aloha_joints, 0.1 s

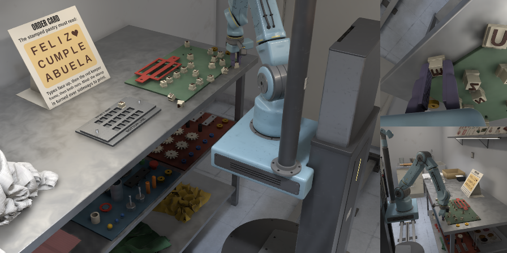R joints 37 33 -8 120 1 33 -32, 378 -298 873, 0 1 -100, 49 87 1, 17. Torso joints 503. Base. Camera -457 1304 1739, 46 -70 -55, -84 -54 -1
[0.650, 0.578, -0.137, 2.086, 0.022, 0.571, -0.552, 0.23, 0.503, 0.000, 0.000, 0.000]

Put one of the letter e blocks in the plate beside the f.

[0.647, 0.572, -0.139, 2.084, 0.018, 0.580, -0.552, 0.14, 0.503, 0.000, 0.000, 0.000]
